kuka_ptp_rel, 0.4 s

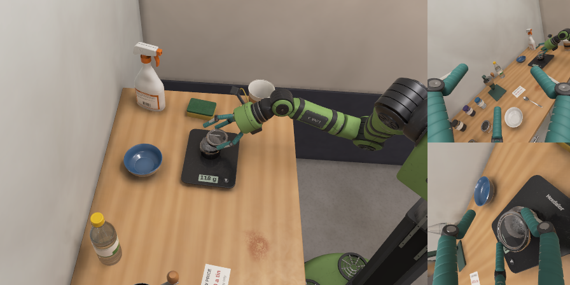R joints -28 9 64 117 -138 55 17, 259 -617 116, 65 -51 -57, -76 -51 -42, 80. L joints 43 24 -4 116 -80 78 -21, 453 53 474, 16 -98 -10, -99 -16 2, 102. Torso joints 887. Camera 838 -26 1120, -43 -44 -79, -75 67 4

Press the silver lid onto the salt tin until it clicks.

R: PTP_REL {A1 0.37, A2 0.36, A3 -0.22, A4 -0.78, A5 -0.12, A6 -0.26, A7 -0.17}
R: GRIP(58.5)
